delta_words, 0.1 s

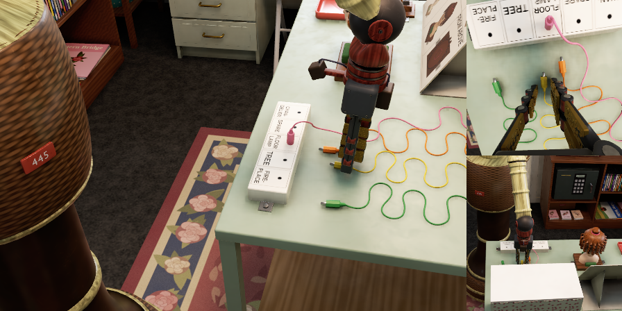R 161 691 811, -9 100 3, 34 1 94, 26. Camera 723, -5 64 77, 100 7 0

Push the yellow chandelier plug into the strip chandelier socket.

R down 8 tipaway 0
